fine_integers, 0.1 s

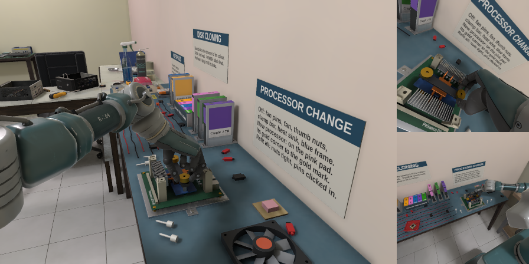R 556 -201 67, 1 0 -100, 100 -6 1, 17, tips 15 32 124, 24 64 125, 5 64 125, -10 43 56, -22 41 51. Base. Camera 371 -772 429, 34 86 -38, 93 -37 -1
55605,-20058,6651,22872,21469,108,1717,1482,3181,12361,2405,6399,12491,509,6398,12496,-982,4285,5564,-2187,4147,5091,0,0,0

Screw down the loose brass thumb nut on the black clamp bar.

55639,-20031,6786,23796,20459,105,211,1883,5886,11262,2145,4904,11980,516,4896,11896,-1073,4265,5574,-2116,4061,5173,8,4,0
